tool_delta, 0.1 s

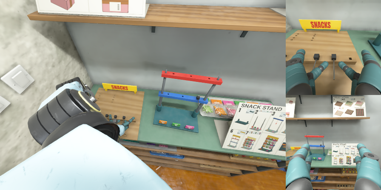R 461 276 -171, 11 5 99, 99 0 -11, 112, tips 19 -66 131, 19 66 131, -19 66 131, -19 -66 131. L -134 675 361, 11 40 91, 99 -1 -12, 112, tips 18 75 127, 19 -75 127, -19 -21 131, -19 21 131. Base. Head 48 50. Camera 749, 0 77 64, 100 0 0

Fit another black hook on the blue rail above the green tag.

R500501500t500500499i500500499r500500500 L499500502501499500500t500500500i500500500m500500501 B500500500
